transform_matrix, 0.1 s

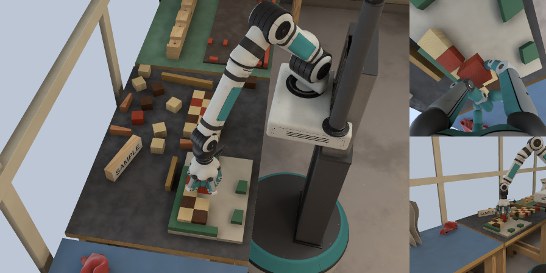R 345 386 111, 0 0 -100, -7 100 0, 39, tips 0 28 100, 31 -9 151, 16 22 109, -16 22 109, -31 -9 150. Base. Camera 96 1303 1467, 17 -63 -76, -97 -25 -1
matrix: -0.997 -0.073 0.004 0.345 -0.073 0.997 0.002 0.386 -0.004 0.002 -1.000 0.111; gripper: 0.039; thumb: 0.000 0.028 0.100; index: 0.031 -0.009 0.151; middle: 0.016 0.022 0.109; ring: -0.016 0.022 0.109; little: -0.031 -0.009 0.150
base: 0.000 0.000 0.000

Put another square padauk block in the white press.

matrix: -0.997 -0.076 -0.005 0.315 -0.076 0.997 0.001 0.384 0.005 0.001 -1.000 0.102; index: 0.022 -0.008 0.149; little: -0.022 -0.008 0.148
